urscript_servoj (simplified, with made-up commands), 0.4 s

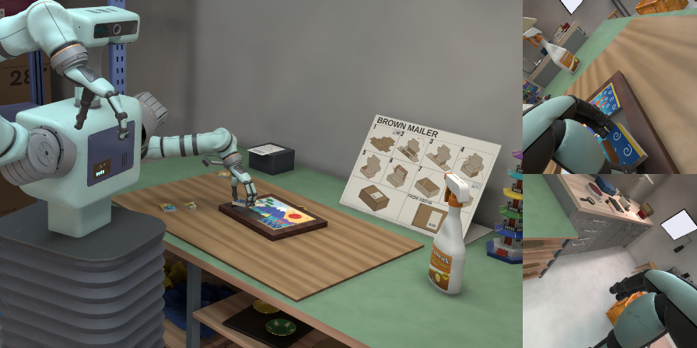R joints 28 134 3 96 155 -90 42, 362 -392 536, 0 0 -100, 100 0 0, 81, tips 13 -10 103, 18 89 104, 3 90 105. L joints -39 36 46 114 108 -81 -23, 189 526 68, 7 -2 -100, -96 27 -7, 43, tips 12 -10 105, 17 -66 105, 3 -66 105. Torso joints 315. Base. Camera 1137 -1366 874, -40 86 -32, 90 44 5
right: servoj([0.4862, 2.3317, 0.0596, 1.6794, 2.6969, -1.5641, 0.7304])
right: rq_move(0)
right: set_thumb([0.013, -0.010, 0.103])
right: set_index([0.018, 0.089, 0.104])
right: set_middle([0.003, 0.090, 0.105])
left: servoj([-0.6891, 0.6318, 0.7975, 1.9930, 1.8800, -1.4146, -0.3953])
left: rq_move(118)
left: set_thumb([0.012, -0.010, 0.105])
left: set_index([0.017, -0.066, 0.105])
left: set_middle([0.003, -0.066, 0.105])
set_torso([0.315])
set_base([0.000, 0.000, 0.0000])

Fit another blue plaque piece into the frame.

right: servoj([0.4867, 2.3318, 0.0594, 1.6791, 2.6974, -1.5649, 0.7303])
left: servoj([-0.5403, 0.7309, 0.6947, 1.8447, 2.0424, -1.4949, -0.5858])
left: rq_move(166)
left: set_thumb([0.013, -0.022, 0.103])
left: set_index([0.018, -0.059, 0.105])
left: set_middle([0.003, -0.062, 0.105])
